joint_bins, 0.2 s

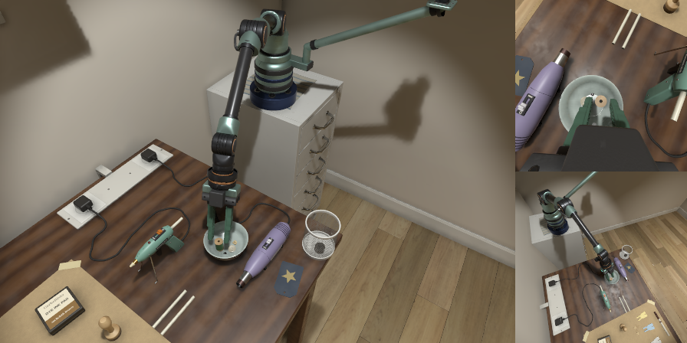R joints -21 70 50 36 0, 614 241 800, 38 15 -91, 36 -93 0, 29. Camera 952 594 1498, -58 -41 -71, -57 82 0

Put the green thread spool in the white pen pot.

128 133 125 126 128 92
